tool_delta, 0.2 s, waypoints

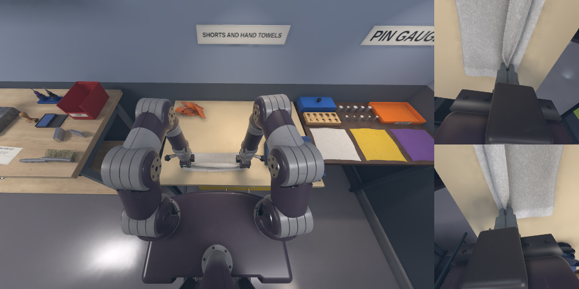R 148 796 347, 0 100 2, -1 -2 100, 5. L -168 795 352, 0 100 3, 0 3 -100, 5. Base. Head 0 58. Camera 1624, 0 85 53, 100 0 0

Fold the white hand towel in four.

R499509482493499501495 L500494483507500500495 B500500500
